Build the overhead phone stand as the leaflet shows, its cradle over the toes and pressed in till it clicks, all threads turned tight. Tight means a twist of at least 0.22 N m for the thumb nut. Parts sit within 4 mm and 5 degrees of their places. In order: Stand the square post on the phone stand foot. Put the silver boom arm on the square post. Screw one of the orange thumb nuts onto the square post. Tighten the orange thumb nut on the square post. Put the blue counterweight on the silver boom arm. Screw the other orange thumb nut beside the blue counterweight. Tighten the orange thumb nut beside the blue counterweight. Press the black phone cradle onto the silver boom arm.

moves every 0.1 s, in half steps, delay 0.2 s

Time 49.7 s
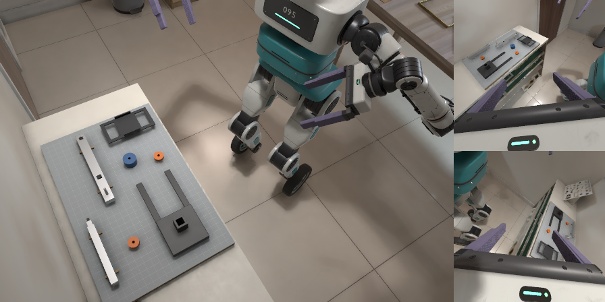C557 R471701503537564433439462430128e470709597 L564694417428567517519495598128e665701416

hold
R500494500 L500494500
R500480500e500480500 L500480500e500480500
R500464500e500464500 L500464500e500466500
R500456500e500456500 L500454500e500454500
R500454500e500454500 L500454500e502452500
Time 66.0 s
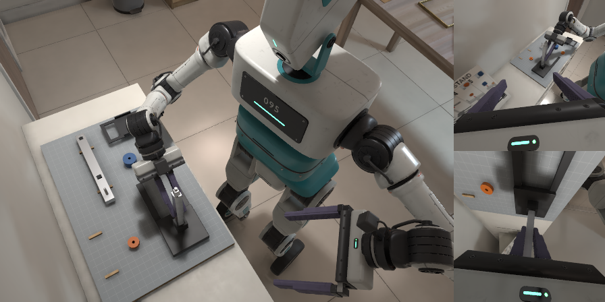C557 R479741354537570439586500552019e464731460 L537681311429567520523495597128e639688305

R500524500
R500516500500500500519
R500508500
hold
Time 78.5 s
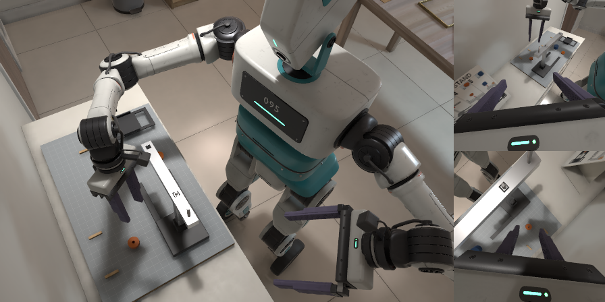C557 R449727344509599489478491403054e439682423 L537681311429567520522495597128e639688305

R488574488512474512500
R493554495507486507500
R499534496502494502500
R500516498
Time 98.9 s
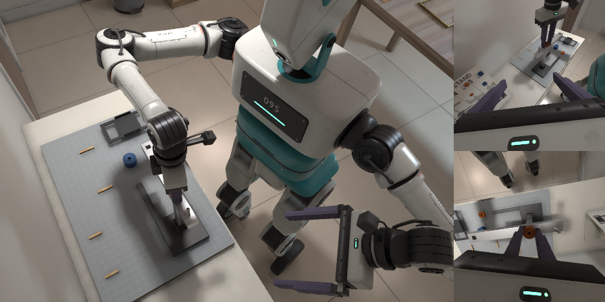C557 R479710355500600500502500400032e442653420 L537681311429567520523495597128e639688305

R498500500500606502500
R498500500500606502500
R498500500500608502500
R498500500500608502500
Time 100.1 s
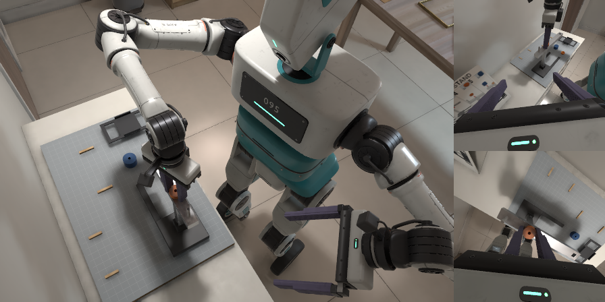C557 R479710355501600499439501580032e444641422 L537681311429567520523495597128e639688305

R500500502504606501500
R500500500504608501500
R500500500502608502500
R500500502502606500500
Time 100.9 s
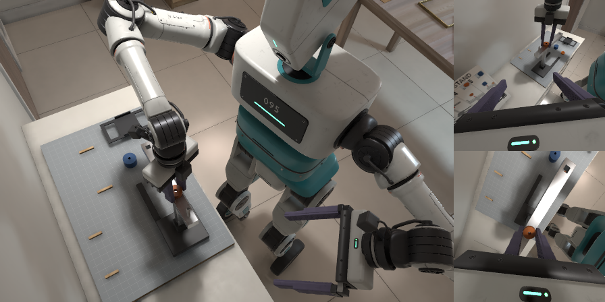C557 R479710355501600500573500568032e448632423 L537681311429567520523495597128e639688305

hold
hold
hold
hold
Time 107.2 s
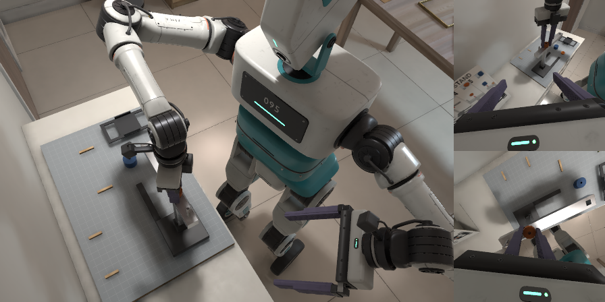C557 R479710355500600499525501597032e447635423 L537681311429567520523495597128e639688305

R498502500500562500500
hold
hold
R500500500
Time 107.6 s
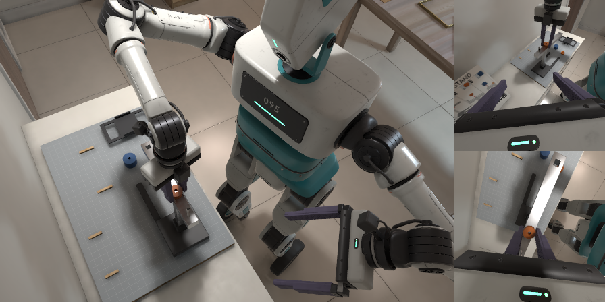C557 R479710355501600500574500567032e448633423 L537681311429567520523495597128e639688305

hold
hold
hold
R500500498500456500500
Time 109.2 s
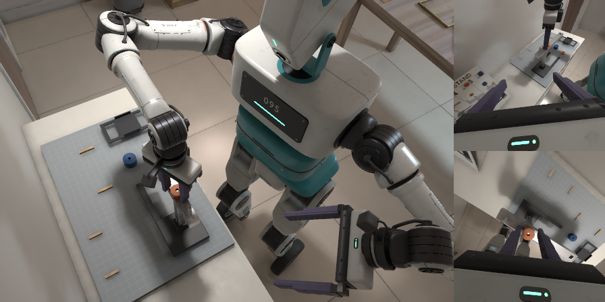C557 R479711355500600500407500537045e443645421 L537681311429567520523495597128e639688305

R500500500500394500500
R500500500500394500500
R500500500500394500500
R500500500500394500500
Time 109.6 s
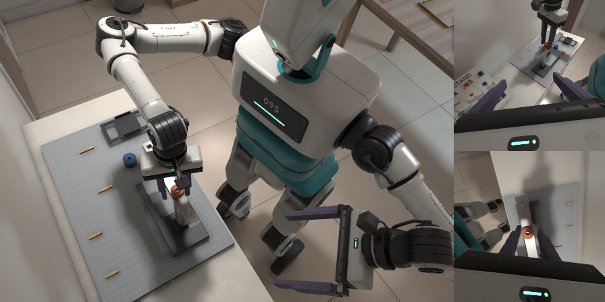C557 R479711355500600500409500459045e442648421 L537681311429567520523495597128e639688305

R500500500500394500500
R500502500500394500500
R500500500500394502500
R500500500500394502500e501506496
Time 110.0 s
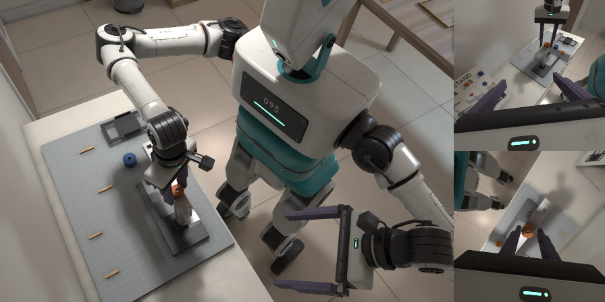C557 R479711355500600500476500403045e442653420 L537681311429567520523495597128e639688305

R502500500502394500500
R500500500502394500500
R500500500500394500500
R500502500500394500500
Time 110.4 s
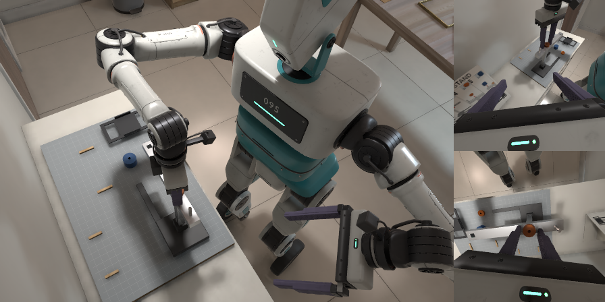C557 R479710355500600500544500410045e441655419 L537681311429567520523495597128e639688305

R500500500500402500475
R502500500500436500500
R500500500500472500500
hold
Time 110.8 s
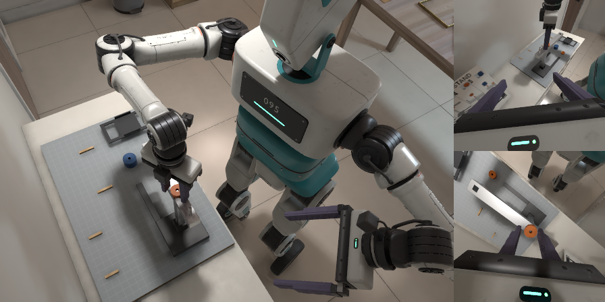C557 R479710355501600500593499463045e441658419 L537681311429567520523495597128e639688305

R498500502
hold
hold
hold
hold
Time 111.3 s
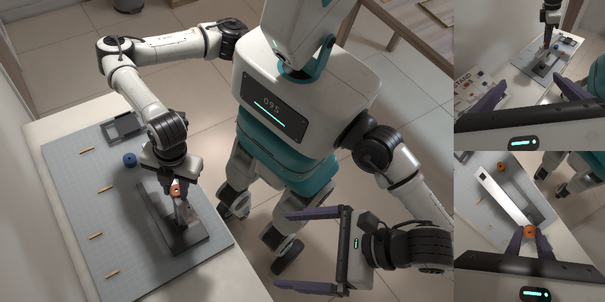C557 R479710355501600500595499469032e441658418 L537681311429567520523495597128e639688305

R498500502500546502500
R498500502500590502500e502482502
R498500502502606500500
R498500502502608500500
R500500502502608502500
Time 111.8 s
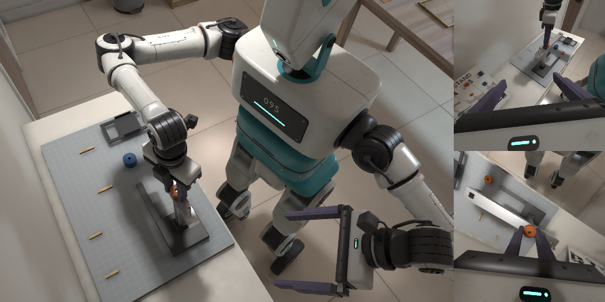C557 R479711355501600500559499419032e441656419 L537681311429567520523495597128e639688305

R500500502502608502500
R500500502502608500500
R498500500502608500500e504480503
R498500500502606500500
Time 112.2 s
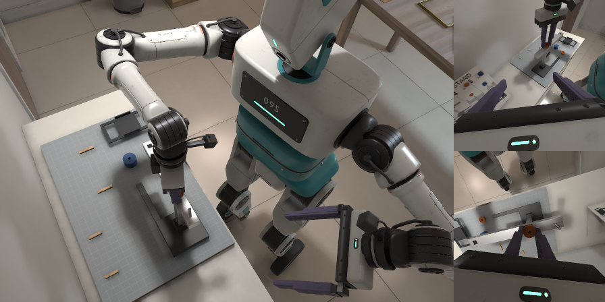C557 R479711355500600500482500402032e441653420 L537681311429567520523495597128e639688305

R500500500500606500500
R500500500500606502500
R500500500500608502500
R498500500500608502500
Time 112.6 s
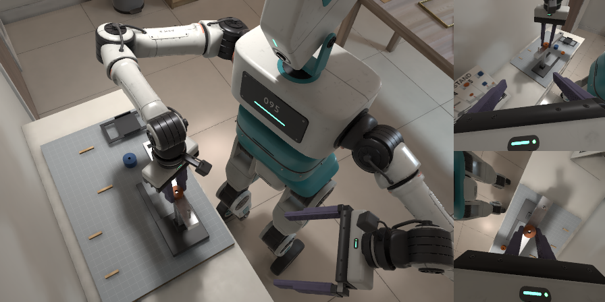C557 R479711355501600500423501436032e442650420 L537681311429567520523495597128e639688305

R498500500500606502500e506478503
R498500500500606502500
R498500500501608504500
R496500499501608504500
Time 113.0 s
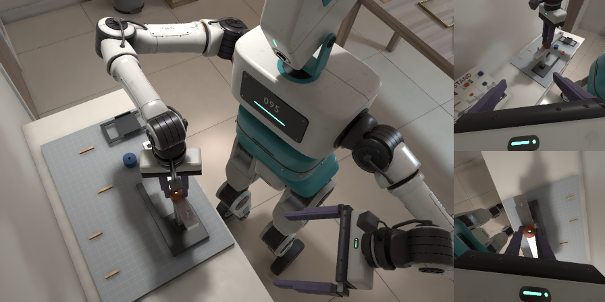C557 R479711355502600500401502512032e443646421 L537681311429567520523495597128e639688305

R496500501502606502500
R496500501502606502500e510474502
R498500502502608502500
R498502502504608503500
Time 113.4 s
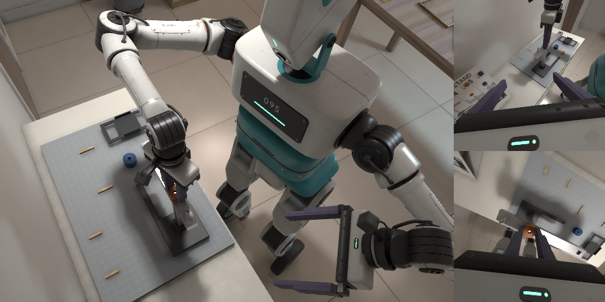C557 R479711355502600499440502580032e444642422 L537681311429567520523495597128e639688305

R498502502504600503500
R498502502502564502500
hold
hold
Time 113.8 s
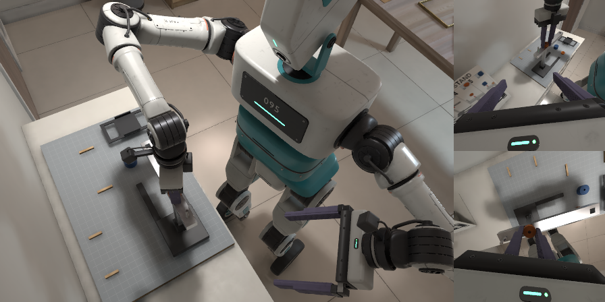C557 R479711354500600499501501600032e445638422 L537681311429567520523495597128e639688305

R498502502502504500500
hold
hold
R497502504502504500518
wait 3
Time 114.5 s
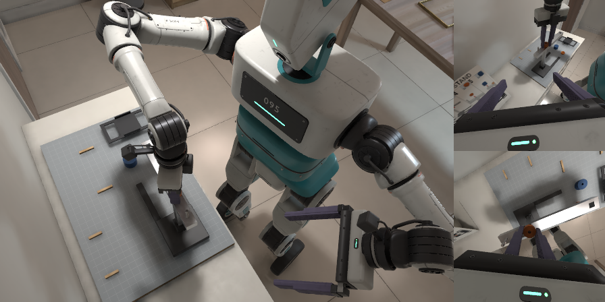C557 R479711354500600499503501600032e445638422 L537681311429567520523495597128e639688305

hold
hold
hold
R500484500
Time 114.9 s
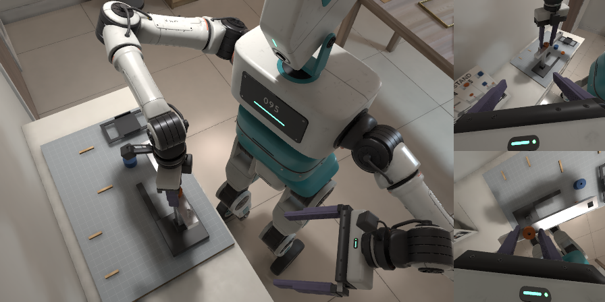C557 R478711355500600500504500600050e446638422 L537681311429567520523495597128e639688305

R500466502500498500514
R497442507498496500500
R488428520496490499500
R474436544492478499500
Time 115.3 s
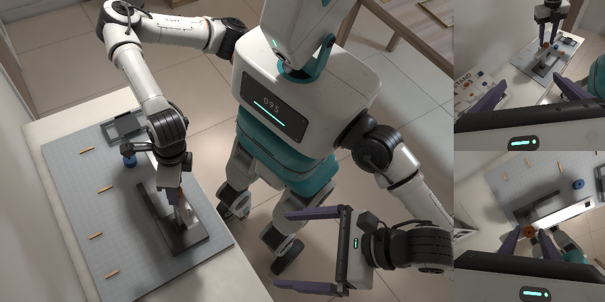C557 R478706355500600500503500600050e446636424 L537681311429567520523495597128e639688305

R457458567490466498500
R448482582486454497500
R445502585482446499500e468540630
R445516585481444503500
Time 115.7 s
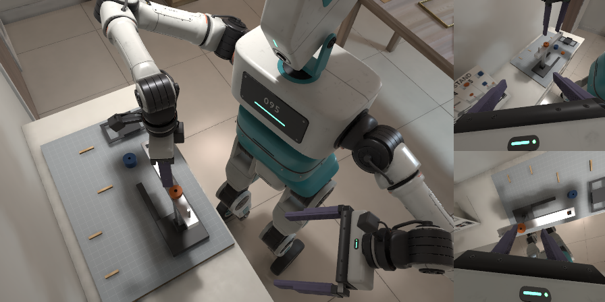C557 R470694368503600491478509597064e440637443 L537681311429567520523495597128e639688305

R448524584481444505500
R448532582481446505500
R447536580480446507500
R447540578480446509500
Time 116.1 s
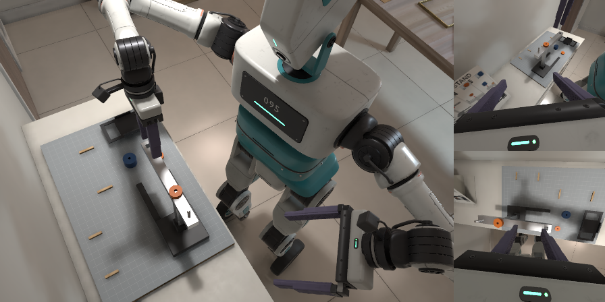C557 R459698385506598479445521581064e437651473 L537681311428567520523495597128e638688305

R451546578480446510500
R452550574479446512500
R450552574477448514500
R450556570477448516500
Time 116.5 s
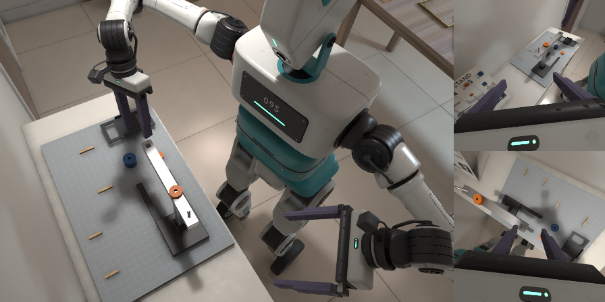C557 R448707402511594467417527548064e448665499 L537681311429567520523495597128e638688305

R453562567476448520500e571534564
R456568563476450522500e565530553
R457572557476452522500
R461582546476454522500
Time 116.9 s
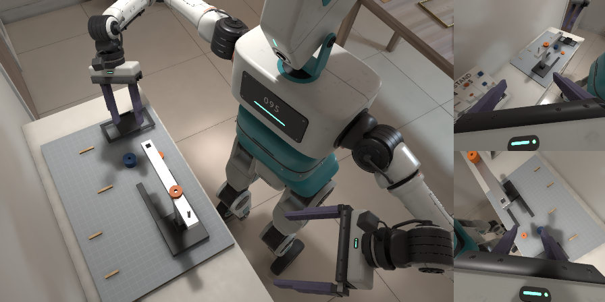C557 R438720416515588455402521508064e463673514 L537681311429567520523495597128e639688305

R467588535478458522500
R479584514485470517500
R490572498492484511500
R498552487495492505500
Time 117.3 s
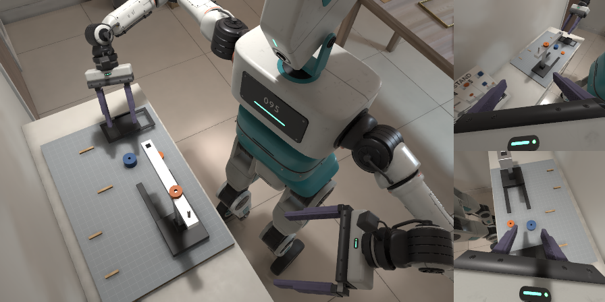C557 R430738425518581445404504474064e467674517 L537681311429567520523495597128e639688305

R502530488
R503514493
hold
hold
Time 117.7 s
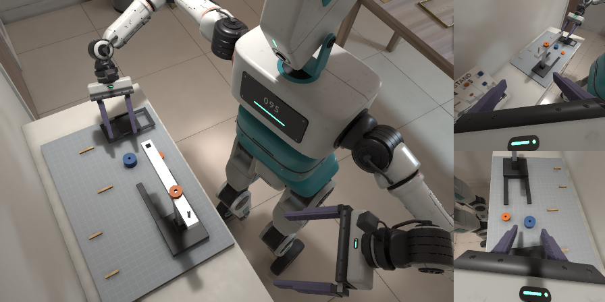C557 R429748423519580443405500469064e465673515 L537681311429567520523495597128e639688305

hold
hold
R501508494
R503518484
R507534473
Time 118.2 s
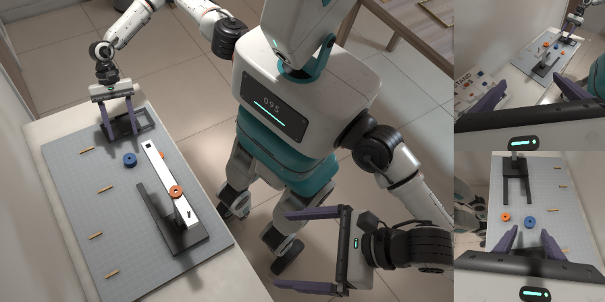C557 R430748423519580443405500469064e464673515 L537681311429567520523495597128e639688305

R511548463
R513554462
R511550463
R510540469
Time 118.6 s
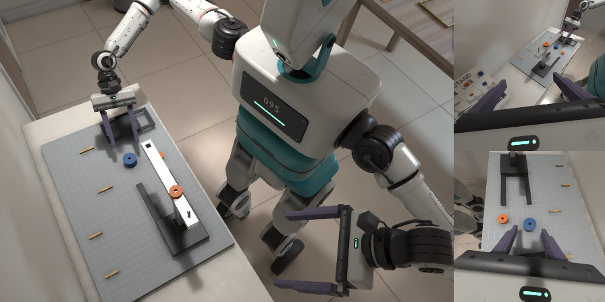C557 R432758415519580443405501469064e457672510 L537681311429567520523495597128e639688305

R506530477500500502500
R505522487
R504516491
R501508494
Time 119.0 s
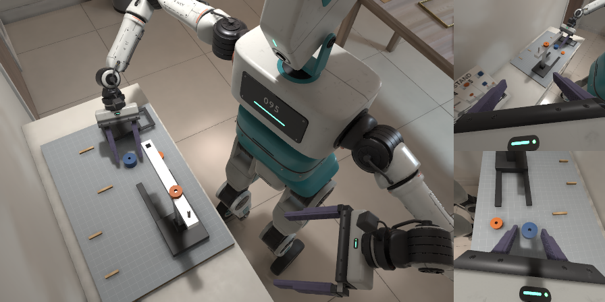C557 R433765410519580443405500468064e452672504 L537681311429567520523495597128e639688305

hold
hold
R500500500500500500466
hold
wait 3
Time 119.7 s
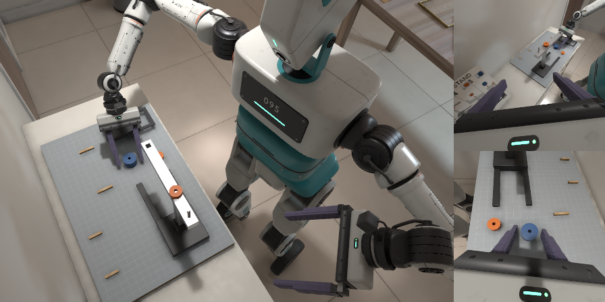C557 R434767409519580443405500469064e451672503 L537681311429567520523495597128e639688305

hold
hold
hold
R500486500
R500466500
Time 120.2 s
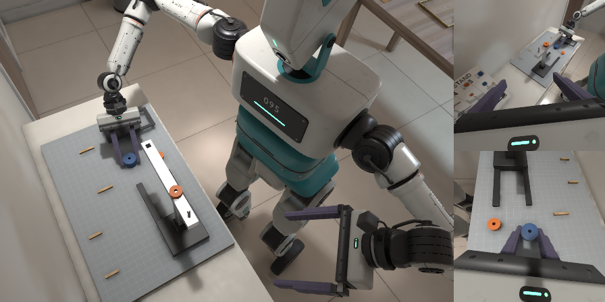C557 R434767409519580443405500469043e451672503 L537681311429567520523495597128e639688305

R500436498
R503414496
R505400495500498500500
R508394491500496500500
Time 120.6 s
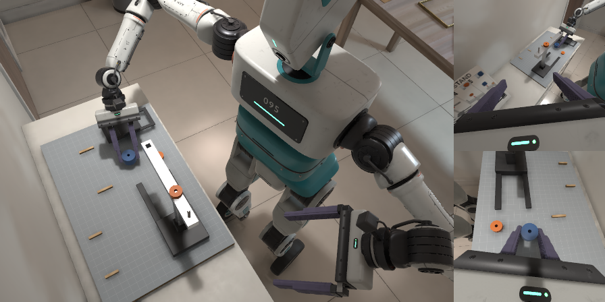C557 R434757409518580443405500469043e456671508 L537681311429567520523495597128e639688305

R513394486500494500500
R520394481498490498500
R527396475498488498500
R531400467498486500500
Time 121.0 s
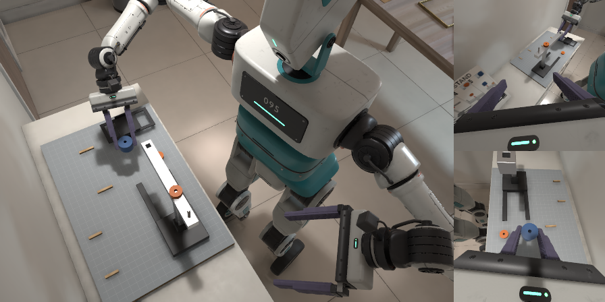C557 R436735407520581445406500465043e458671510 L537681311429567520523495597128e639688305

R538406460500486500500
R543412455500486500500
R548420448498488500500
R552426440498488498500
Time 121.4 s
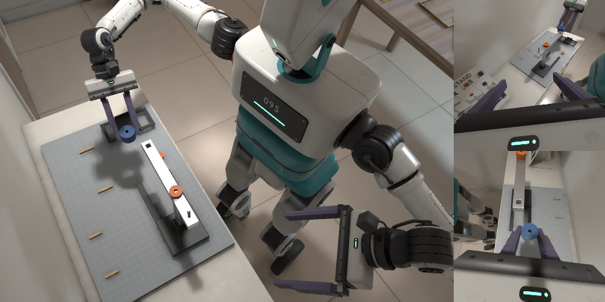C557 R445711399526581447411500455043e452668504 L537681311429567520523495597128e639688305

R557436433498486498500e460462442
R560448428498486500500e461458436
R561460424498488500500
R564470420498488500500
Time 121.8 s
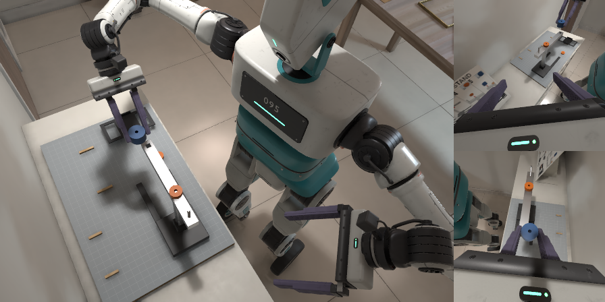C557 R455699387531581450415500447043e443661491 L537681311429567520522495597128e639688305

R562480418498488500500
R560488418498488500500
R553496422498492500500e484472414
R545502433498496500500e491476427
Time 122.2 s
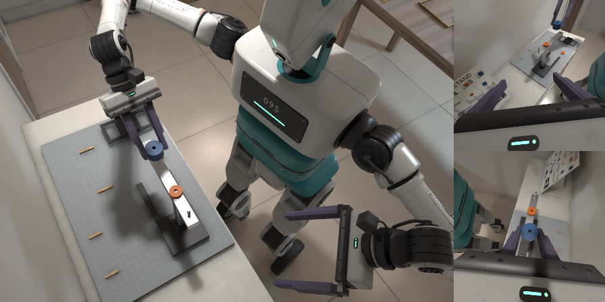C557 R469694369536581453420500440043e436653472 L537681311429567520522495597128e639688305

R529502453498498500500e497482453
R515502472e499492473
R504500489
hold
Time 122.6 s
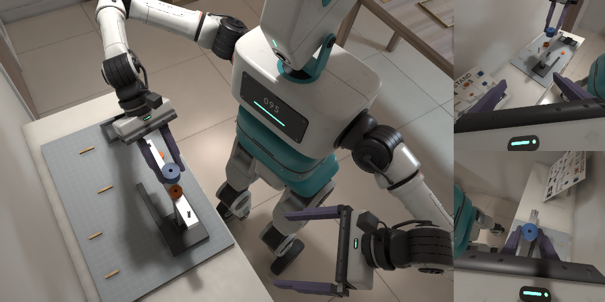C557 R478694357538581454422500437043e435649460 L537681311429567520522495597128e639688305

hold
hold
R507498485
R516496470
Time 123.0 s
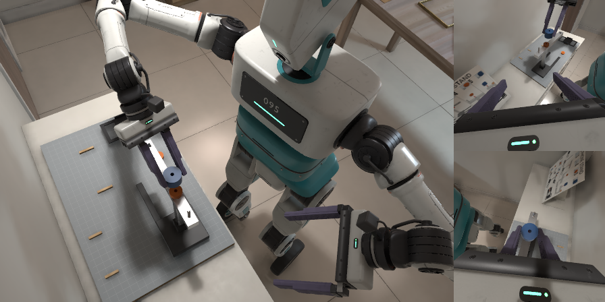C557 R478694356537580454422500437043e435649460 L537681311429567520523495597128e639688305

R527492454
R533488445
R535494443
R530504447
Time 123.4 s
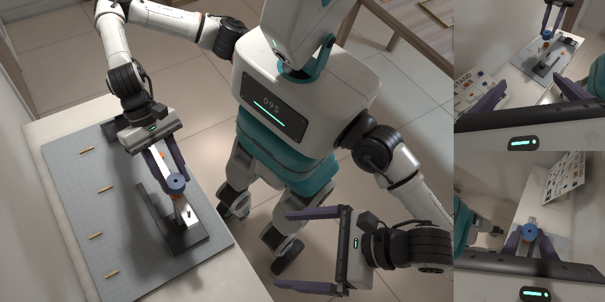C557 R483693348538580454422500437043e436647449 L537681311429567520522495597128e639688305

R521520465
R509532483
R503528496e498506498
R500520500e500500500
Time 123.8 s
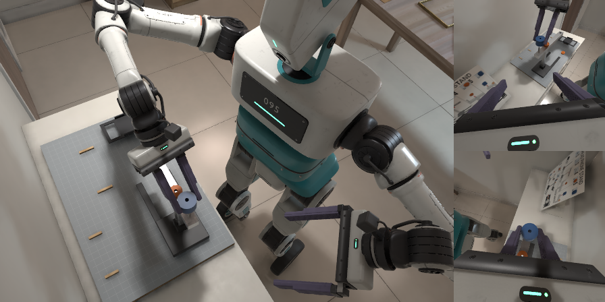C557 R489696339537581454422500437043e437647440 L537681311429567520522495597128e639688305

hold
hold
hold
R500508502
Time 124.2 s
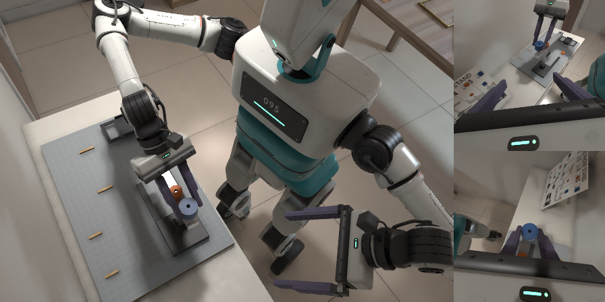C557 R489700339537580454422500437043e437647440 L537681311429567520523495597128e639688305

R500520500
R500530500
R500530502
R500524500
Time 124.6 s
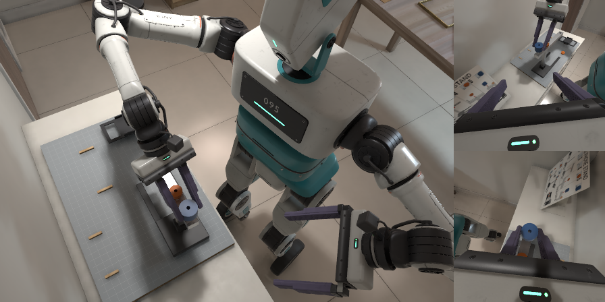C557 R489704339537580454422500437043e436649440 L537681311429567520523495597128e639688305

R500518500500500500521
hold
hold
R500500502
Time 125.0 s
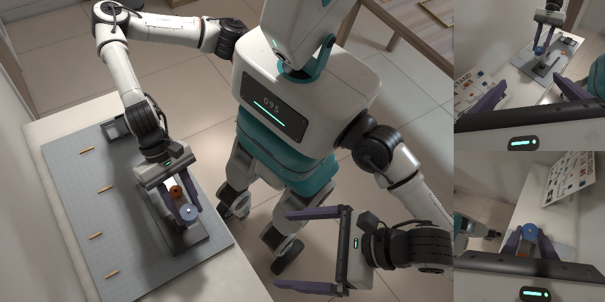C557 R489708338537580454422500437043e436650440 L537681311429567520523495597128e639688305

hold
hold
hold
hold
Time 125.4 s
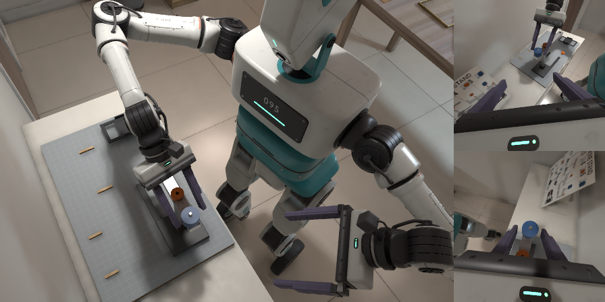C557 R489708339537580454422500437064e436650440 L537681311429567520523495597128e639688305

R495488507
R487472516500500500490
R479454527500498502500
R475438538499492506500
R470426549496474520500
